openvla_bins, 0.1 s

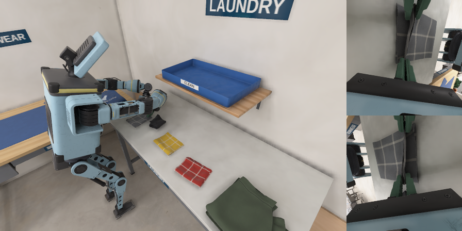R -205 4 1419, -52 80 29, 53 4 85, 11. L -273 -47 1495, -26 97 4, -72 -17 -67, 2. Base. Camera 860, -6 -80 -59

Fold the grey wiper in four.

128 128 128 128 128 128 13 128 128 128 128 128 128 0 128 128 128
